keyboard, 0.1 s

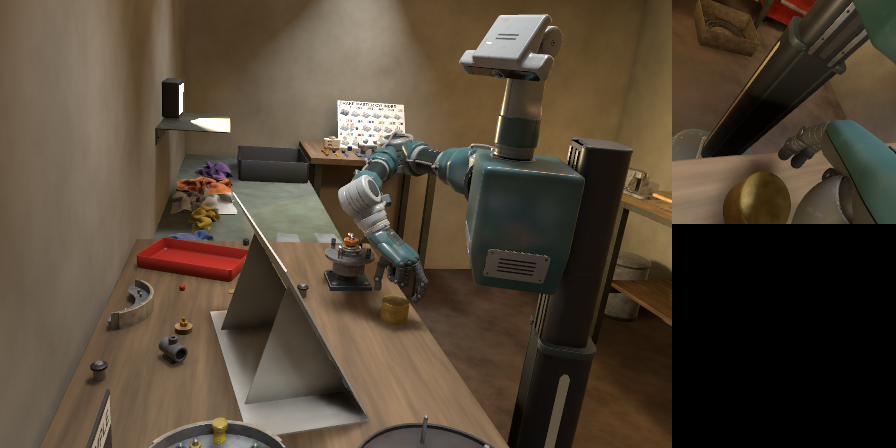R 174 486 1128, 1 100 -1, 87 -1 -49, 76, tips 15 1 125, 23 92 125, 6 93 125, -10 40 66, -21 39 60. Base. Camera 555, 2 29 96, 100 -8 0

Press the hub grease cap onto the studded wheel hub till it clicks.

> f6
